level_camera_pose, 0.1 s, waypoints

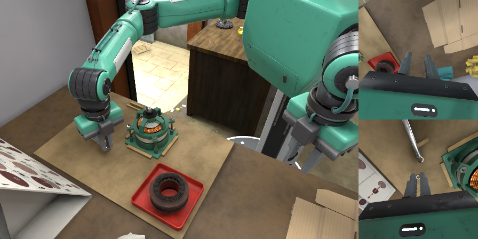R -196 550 464, 0 100 0, 76 0 65, 9. L 240 385 294, 1 100 0, 46 0 -89, 30. Base. Camera 1446, 1 69 72, 100 -2 0
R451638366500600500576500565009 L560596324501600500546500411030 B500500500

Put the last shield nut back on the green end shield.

R454632376500600500539500592000 L560596323500600500546500411030
